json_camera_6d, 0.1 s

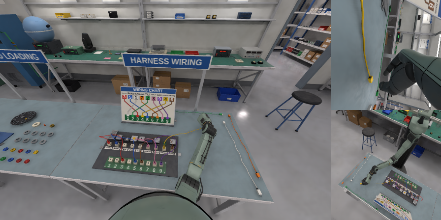R 351 95 966, 68 10 73, -54 -61 58, 11, tips 19 35 149, 20 78 151, 8 53 90, -13 49 80. Base. Head -6 42. Camera 1580, 0 -74 -67
{"arm": {"position": [0.351, 0.095, 0.966], "rotation": [-0.500, 0.786, 0.362, -0.536, -0.610, 0.584], "gripper": 0.011, "thumb": [0.019, 0.035, 0.149], "index": [0.020, 0.078, 0.151], "middle": [0.008, 0.053, 0.090], "ring": [-0.013, 0.049, 0.080]}, "base": [0.000, 0.000, 0.000], "head": [-0.099, 0.733]}

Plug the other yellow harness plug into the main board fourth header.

{"arm": {"position": [0.350, 0.098, 0.968], "rotation": [-0.502, 0.786, 0.362, -0.536, -0.611, 0.583], "gripper": 0.011, "thumb": [0.019, 0.035, 0.149], "index": [0.020, 0.078, 0.151], "middle": [0.008, 0.053, 0.090], "ring": [-0.013, 0.049, 0.080]}, "base": [0.000, 0.000, 0.000], "head": [-0.100, 0.733]}
